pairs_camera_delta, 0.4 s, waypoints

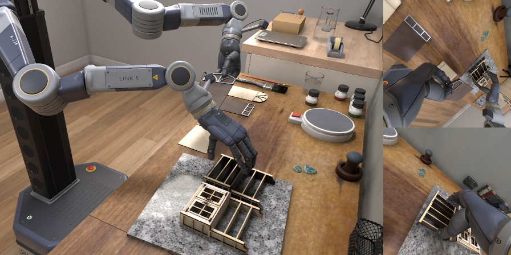R 94 78 764, 5 87 49, 90 18 -40, 81, tips 16 -2 125, 21 95 126, 4 95 125, -13 96 122, -28 96 107. L 101 -154 951, -41 63 -66, -25 -77 -58, 0, tips 16 -38 124, 21 -54 125, 5 -53 125, -12 -51 122, -27 -51 110. Camera 548, 5 -84 -54

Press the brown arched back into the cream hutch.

R: position x=-47 y=+40 z=-86 rotation rx=+2.5 ry=-1.1 rz=+4.7 grip=+1 thumb thumb_x=+0 thumb_y=-1 thumb_z=+0 index index_x=+0 index_y=+0 index_z=+0 middle middle_x=+0 middle_y=+0 middle_z=+0 ring ring_x=+0 ring_y=+0 ring_z=+0 little little_x=+1 little_y=-1 little_z=+0 | L: position x=+0 y=+0 z=+0 grip=-1 thumb thumb_x=-1 thumb_y=-18 thumb_z=-8 index index_x=-1 index_y=+11 index_z=-5 middle middle_x=+0 middle_y=+5 middle_z=-2 ring ring_x=+0 ring_y=+1 ring_z=-1 little little_x=+0 little_y=+0 little_z=+0
